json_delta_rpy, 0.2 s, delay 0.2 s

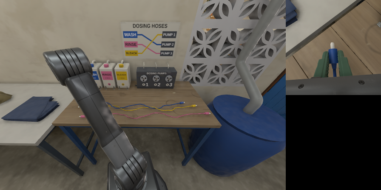R 671 323 92, 44 37 -82, 64 -77 0, 17. Base. Camera -85 -21 553, 77 -20 -61, -26 -97 0

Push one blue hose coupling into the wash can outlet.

{"arm": {"position": {"x": 14.6, "y": -16.7, "z": -5.0}, "rotation": {"roll": -0.1, "pitch": 0.1, "yaw": -7.9}, "grip": 0.00}}
